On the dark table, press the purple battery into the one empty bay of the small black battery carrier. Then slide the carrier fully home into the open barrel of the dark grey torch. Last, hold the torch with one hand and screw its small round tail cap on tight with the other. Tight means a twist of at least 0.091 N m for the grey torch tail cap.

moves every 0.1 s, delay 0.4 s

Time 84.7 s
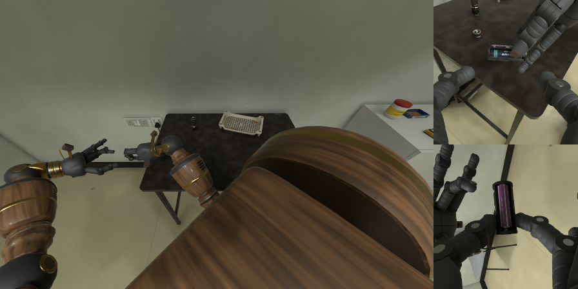C547 R409626355412546513547583530014t500483644i523578645m500515646r477578645e514635291 L392622349576534555559500419066t500543645i523400631m500459647r477400631e406597253

R514498520529490491500
R513499521529489490500
R514499521528489489500
R514499521528489489500
R513499521527489489500
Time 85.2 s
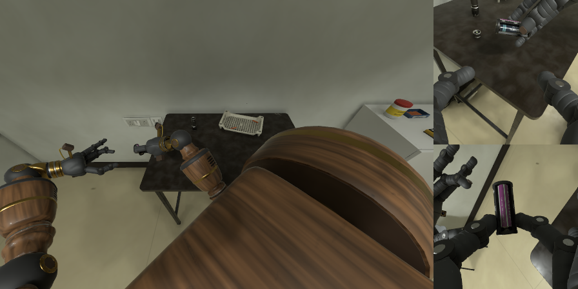C547 R419623361415549519549564559014t500483644i523578645m500515646r477578645e522637297 L392622349576534555559500419066t500543645i523400631m500459647r477400631e405597253

R513499521527489488500
R514499521527489487500
R514499521526488486500
R513499521526488486500
R513499521526488485500
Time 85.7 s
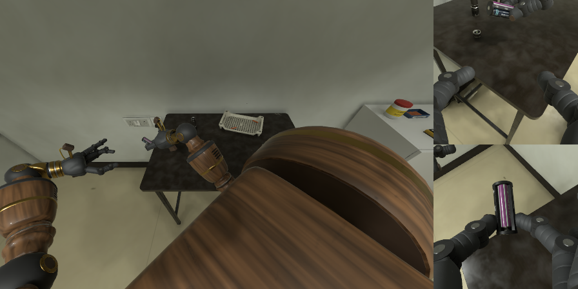C547 R427623372420553528541513590014t500483644i523578645m500515646r477578645e529635307 L392622349576534555559500419066t500543645i523400631m500459647r477400631e406597253

R514499521525488484500
R513499521524487484500
R513499521524487484500
R514499521524487483500
R514499521523487482500
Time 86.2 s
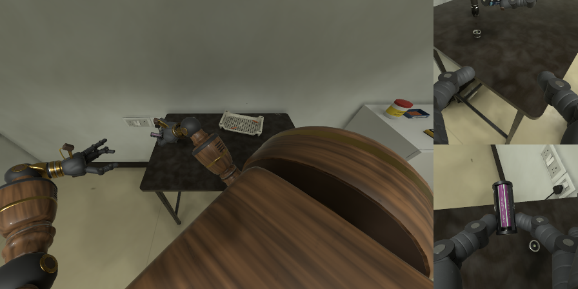C547 R434623384427557538515459590014t500483644i523578645m500515646r477578645e534633314 L392622349576534555559500419066t500543645i523400631m500459647r477400631e406597253

R513499521522487481500
R513499521522487481500
R513499521521486481500
R513499521521486480500
R514499522521486479500
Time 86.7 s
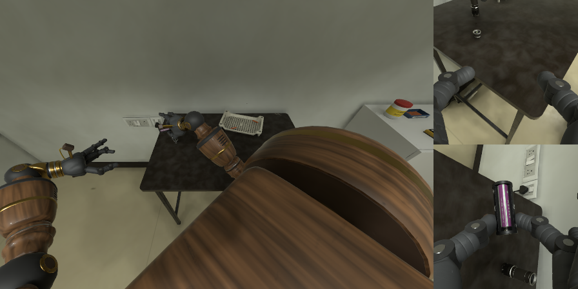C547 R442622396435559547476425562014t500483644i523578645m500515646r477578645e538630322 L392622349576534555559500419066t500543645i523400631m500459647r477400631e406597253

R513499521520486479500
R513498521519486479500
R514499521518486478500
R513499521518486477500
R513499521517486477500
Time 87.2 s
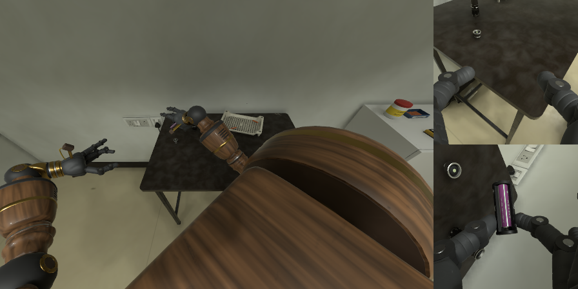C547 R449622409444561556436425518014t500483644i523578645m500515646r477578645e540626327 L392622349576534555559500419066t500543645i523400631m500459647r477400631e406597253

R513500521516486477500
R512502521516486476500
R509505521514488479500
R504510520510492486500
R502511516506495491500
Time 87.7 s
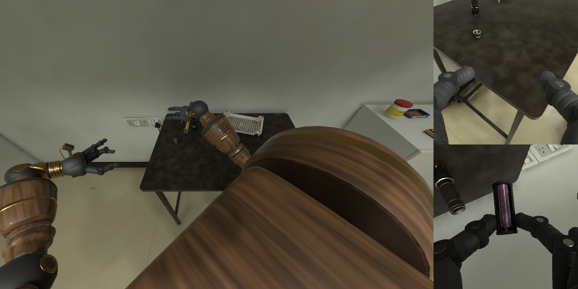C547 R457622421454563563412459476014t500483644i523578645m500515646r477578645e541623333 L392622349576534555559500419066t500543645i523400631m500459647r477400631e406597253

R501507510503497495500
R500503505
hold
hold
hold
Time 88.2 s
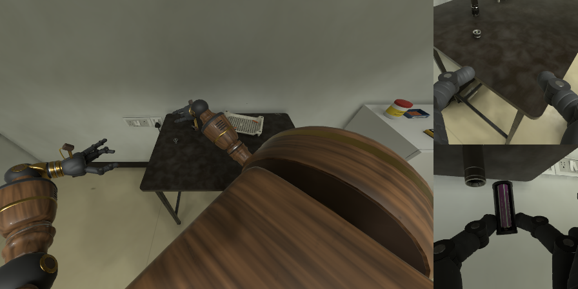C547 R461626432462562568411496454014t500483644i523578645m500515646r477578645e539621335 L392622349576534555559500419066t500543645i523400631m500459647r477400631e406597253

hold
R506499507501500500500
R511499514501500501500
R512499515501500501500
R509501511501500501500
R505503507
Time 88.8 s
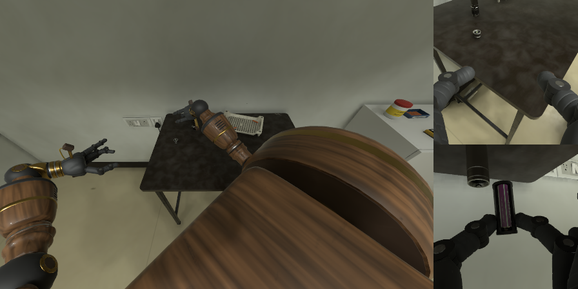C547 R461627433462562568412498453014t500483644i523578645m500515646r477578645e539621335 L392622349576534555559500419066t500543645i523400631m500459647r477400631e406597253

R503505503
hold
hold
hold
R500500499
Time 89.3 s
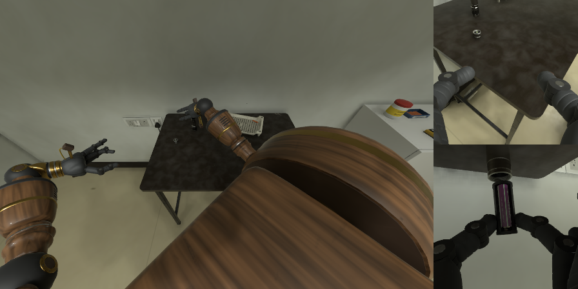C547 R465628439461560569412498453014t500483644i523578645m500515646r477578645e543618338 L392622349576534555559500419066t500543645i523400631m500459647r477400631e406597253

R500501499
R500502500
R500503500
R500504500
R500505500
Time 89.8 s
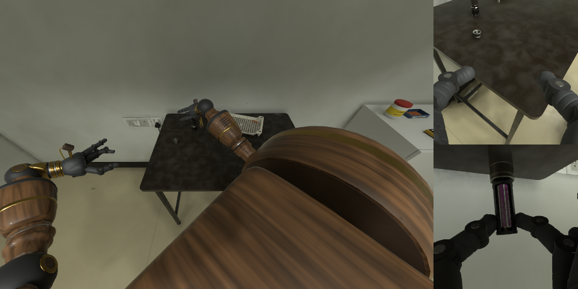C547 R466629440461560570412498453014t500483644i523578645m500515646r477578645e543619338 L392622349576534555559500419066t500543645i523400631m500459647r477400631e406597253

R500507500
R500507500
R500508499
R500508499
R500508499
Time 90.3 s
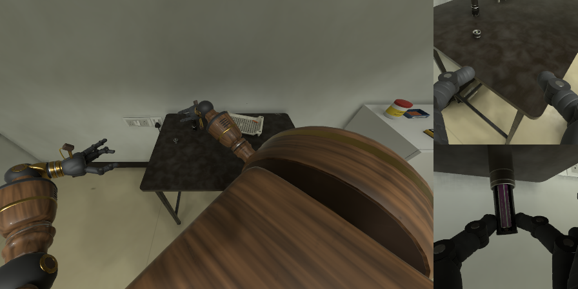C547 R466631440461560570412498453014t500483644i523578645m500515646r477578645e543619338 L392622349576534555559500419066t500543645i523400631m500459647r477400631e406597253

R500508500
R501506500
hold
hold
hold
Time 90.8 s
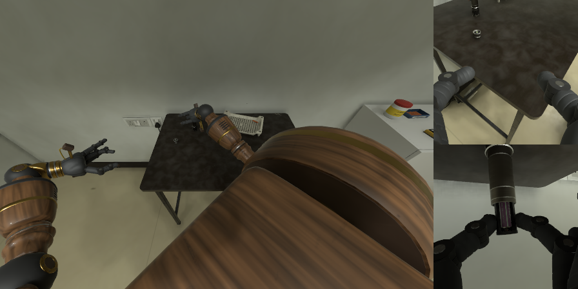C547 R465636440461560570412498453014t500483644i523578645m500515646r477578645e543620336 L392622349576534555559500419066t500543645i523400631m500459647r477400631e406597253

hold
R500499500t500512496m500484494
Rt500504499m500494499
Rt500499500m500501500
Rt500498500m500502500
Rt500496499m500503499
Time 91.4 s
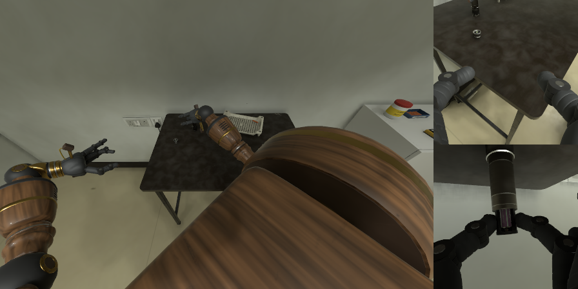C547 R466637440461560570412498453015t500483644i523578645m500515646r477578645e543620336 L392622349576534555559500419066t500543645i523400631m500459647r477400631e406597253

Rt500496499m500503499
Rt500489500i500512493m500510500r500512494
Rt500490501i500517490m500510501r500514492
Ri500518489r500517489
Ri500513491r500513491
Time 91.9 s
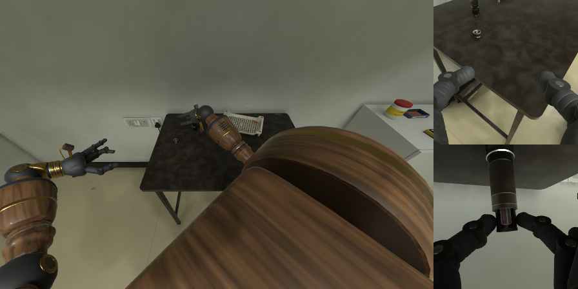C547 R466637440461560570412498453021t500480644i523578645m500519646r477578645e543620336 L392622349576534555559500419066t500543645i523400631m500459647r477400631e406597253

Ri500509493m500501500r500511492
Rr500507494
Rt500499500i500504496
Rr500502498
Ri500502498
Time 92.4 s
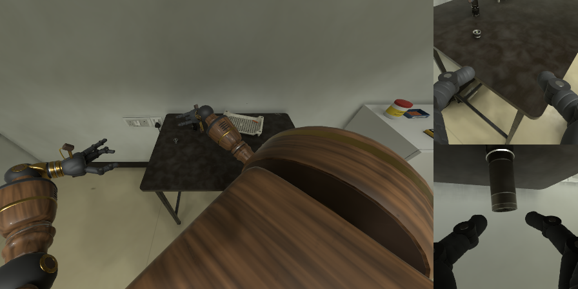C547 R466637440461560570412498453041t500471645i523598633m500529647r477597634e543620336 L392622349576534555559500419066t500543645i523400631m500459647r477400631e406597253

hold
Ri500503498
Ri500504496
Ri500502498 Lt500505502i500501501m500495501r500501501
Lt500515503i500509506m500485502r500509506
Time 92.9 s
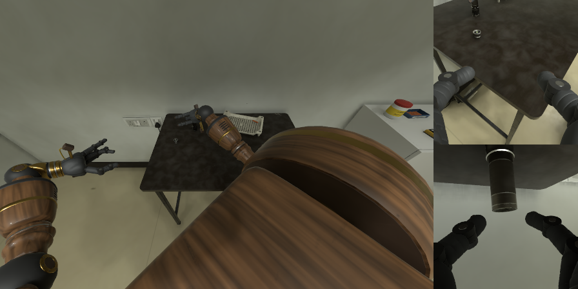C547 R466637440461560570412498453041t500470645i523599632m500529647r477602629e543620336 L392622349576534555559500419066t500543645i523400631m500459647r477400631e406597253

Lt500525502i500519512m500476501r500519512
Lt500528499i500519512m500476500r500519512
Li500518509m500483498r500518509
Li500511505m500489498r500511505
Lt500505498
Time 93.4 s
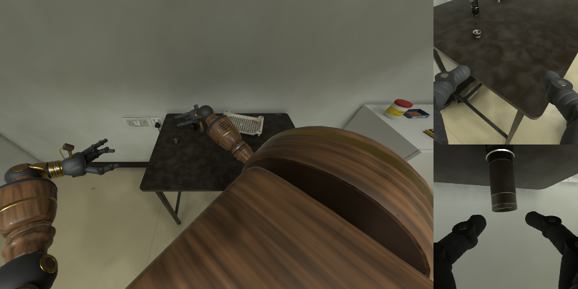C547 R466637440461560570412498453042t500470645i523602629m500529647r477603629e543620336 L392622349576534555559500419083t500551647i523405635m500450649r477405635e406597253

Lt500502499
R500500500
R499505499500503498500
R498510498499505497500
R498510498499504498500
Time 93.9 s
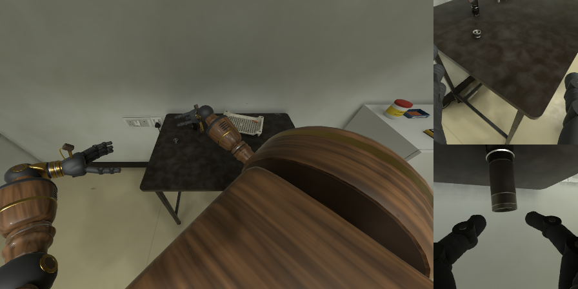C547 R466637440461560570412498453042t500470645i523602629m500529647r477603629e543620336 L392622349576534555559500419126t500575646i523425646m500427647r477425646e406597253

R500507499
R500504499
R501502500 L501500501
hold
hold
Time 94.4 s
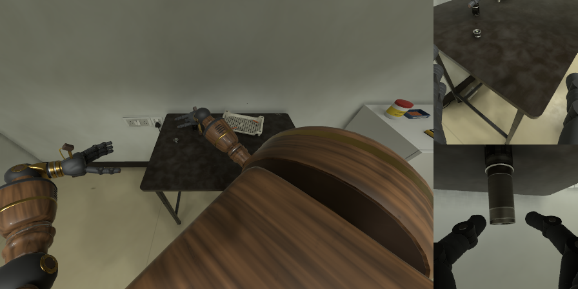C547 R465641439467562571409500457042t500470645i523602629m500529647r477603629e540622334 L392622349576534555559500419126t500576645i523426646m500426647r477426646e406597253

hold
L500499500
R499499499 L499499499
hold
L500500499
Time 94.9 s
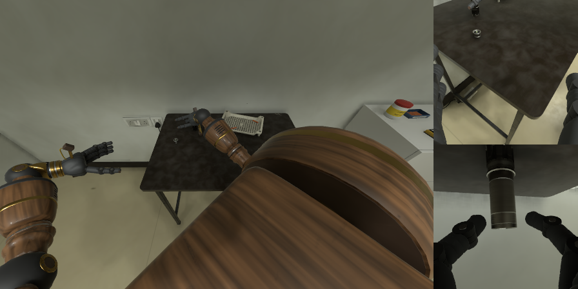C547 R465641439467562571409500458042t500470645i523602629m500529647r477603629e539622334 L392622349576534555559500419126t500576645i523426646m500426647r477426646e406597254

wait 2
Rt500508500m500491500 Lt500492500i500509500m500508500r500509500
Rt500512500m500488500 Lt500488500i500512500m500512500r500512500
Rt500512500m500488500 Li500512500r500512500
Rt500505499m500493498r500499501 Lt500491499i500511499m500510499r500511499
Rt500514494i500496504m500477490r500496504 Lt500493500i500511500m500510500r500511500
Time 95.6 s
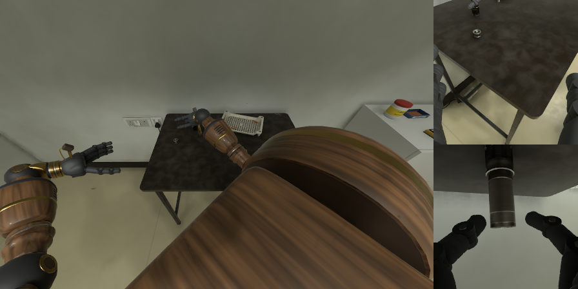C547 R465641439467562571409500458041t500470645i523602629m500529647r477603629e539622334 L392622349576534555559500419126t500575645i523426646m500426647r477426646e405597253

Rt500526487i500494505m500461477r500494505 Lt500494500i500512500m500511500r500512500
Rt500532483i500494505m500455470r500494505 Lt500493500i500512500m500511500r500512500
Ri500494505r500494505 Lt500493499i500512500m500511499r500512500
Rt500531483i500494505m500455470r500494505 Lt500492499i500512500m500511500r500512500
Rt500531484i500493505r500493505 Lt500491499i500512500m500512500r500512500
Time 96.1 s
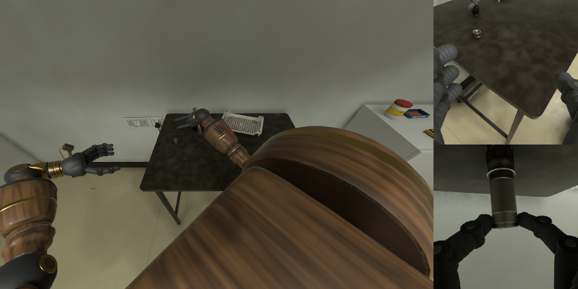C547 R465641439467562571409500458022t500479645i523601631m500518646r477601631e539622334 L392622349576534555559500419099t500561645i523445647m500444647r477445647e405597253

Lt500491500i500511500m500512500r500511500
Lt500490500i500505500m500510500r500505500
Ri500496502r500496502 Lt500489500i500505500m500505500r500505500
Ri500495503r500495503 Lt500490500m500503500
Lt500489500r500502500
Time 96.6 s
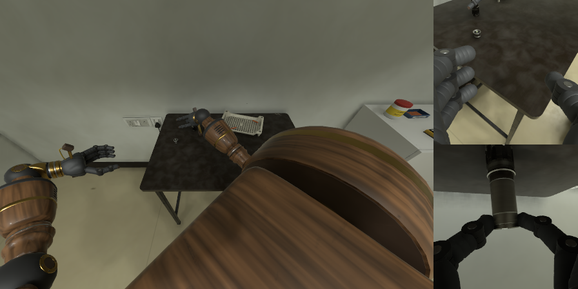C547 R465641439467562571409500458020t500480644i523591639m500518646r477591639e539622334 L392622349576534555559500419072t500551645i523463647m500461647r477463647e405597253

Ri500495503r500495503 Lt500492499i500505499m500506499r500505499
Lt500498500i500501500m500501500r500501500
Lt500494499i500503500m500503500r500503500
R499494499 L494510499504495500500t500498500i500498500m500498500r500498500
R498485497 L484529498512486500500
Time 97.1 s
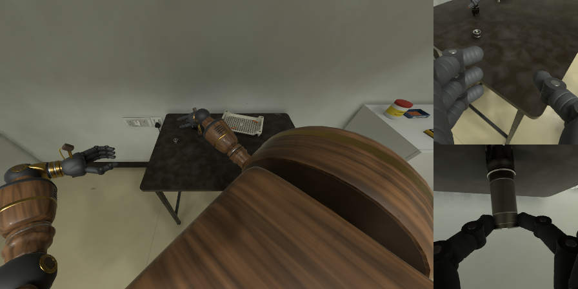C547 R465641439467562571409500458020t500480644i523585642m500518646r477585642e539622334 L392622349576534555559500419051t500537645i523469647m500468647r477469647e405597253

R493481492500497500500 L478541497516480501500i500498500m500498500r500498500
R487483485500493500500 L477540497516479501500
R480489477499488500500 L482531498513483501500
R473495470498484500500 L489520499508489501500
R468497466498482500500 L495510500504494501500
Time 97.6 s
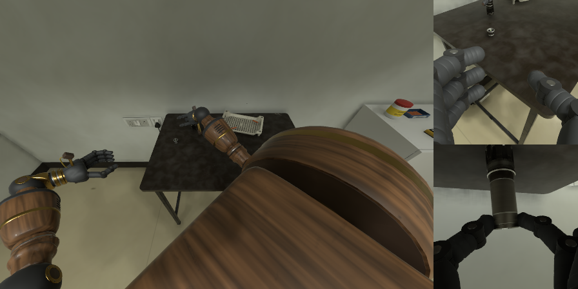C547 R464638438466562571410500457020t500480644i523582644m500518646r477582644e538622334 L387630349568528568569509428045t500533644i523470646m500470646r477469646e406602249

R467498463498481501500
R466499462499480502500
R466499463500480502500
R466500463500481502500
R466499462500481503500
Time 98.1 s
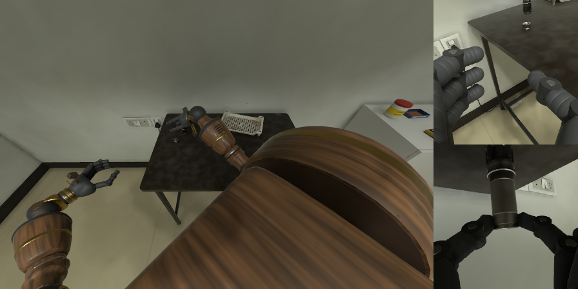C547 R450634423449564558424499435020t500480644i523582644m500518646r477582644e537624331 L380642348550516585582521447046t500533644i523469646m500469646r477469646e410613241

R466499462501481504500
R466499463501481504500
R466499463501481504500
R465499463502481505500
R465500463502482506500
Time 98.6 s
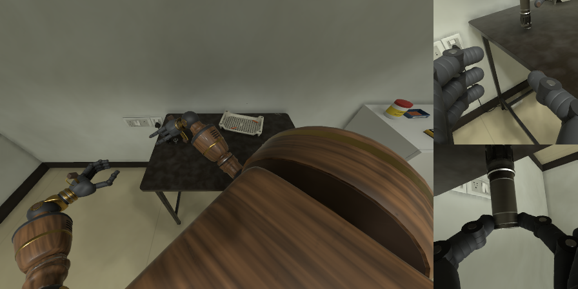C547 R431634402429561536453496412020t500480644i523582644m500518646r477582644e530627325 L380642349550516585583521447046t500533644i523469646m500469646r477469646e411613240

R466500463502482506500
R466499463502482507500
R465499463503482507500
R467500465503483507500
R470500467502485507500
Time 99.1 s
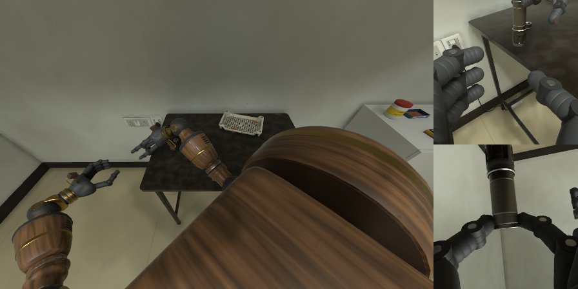C547 R411634381416553510486497401020t500480644i523582644m500518646r477582644e519629318 L380642349550516585583521447046t500533644i523469646m500469646r477469646e411613240

R477499475502489506500
R486499485501493504500
R494499493500496502500
R498499497
hold
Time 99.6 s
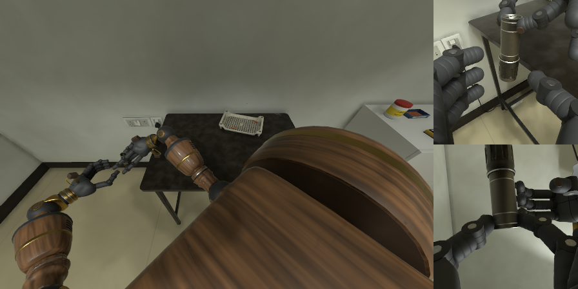C547 R393633362410542486517502401020t500480644i523582644m500518646r477582644e506627312 L380642349550516585583521447046t500533644i523469646m500469646r477469646e411613240

hold
hold
hold
R501500501
hold
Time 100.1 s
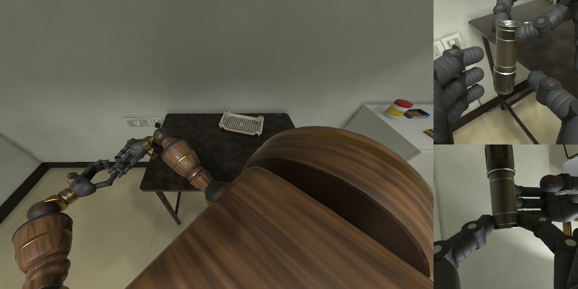C547 R390633359410540481522503402020t500480644i523582644m500518646r477582644e503626311 L380642349550516585583521447046t500533644i523469646m500469646r477469646e411613240

hold
hold
L506502509502500497500t500498500i500502500m500502500r500502500
L512505519504501495500t500497500
L513504521503501496500t500485497i500508499m500508499r500508499
L510503516t500495500i500502500m500502500r500502500
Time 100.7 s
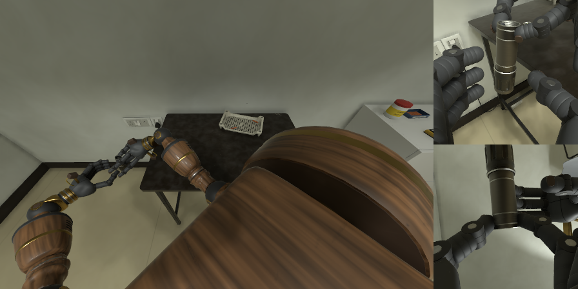C547 R391634359410540481522503402020t500480644i523582644m500518646r477582644e503626311 L380642349550516585582521447046t500533644i523469646m500469646r477469646e411613240

L507501510t500485496i500509498m500509498r500509498
R501499499 Lt500505502i500498501m500498501r500498501
hold
Lt500509502
L500500500m500498500
